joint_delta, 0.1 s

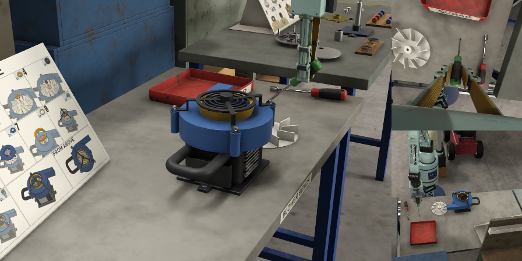R joints 42 31 126 0 23 -13, 474 -407 115, 1 -1 -100, -49 -87 0, 31. Torso joints 104. Base. Camera 817 1107 603, -3 -92 -40, -100 3 0

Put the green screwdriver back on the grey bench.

R505524535492449503470 B500500500
